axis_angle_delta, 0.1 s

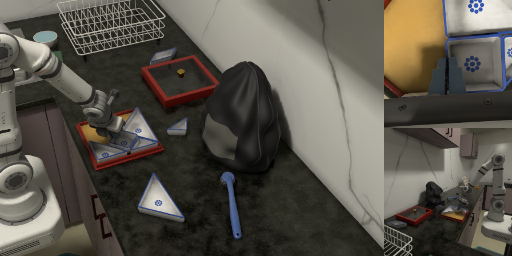R 414 112 52, 30 29 -91, 69 -72 0, 3. Base. Camera 74 -1092 1166, 36 66 -66, 89 -45 3

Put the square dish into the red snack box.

position: 0.0 -0.1 -0.7; rotation: -0.52 -0.85 0.11 0.1; gripper: 0.0
base: 0.0 0.0 0.0
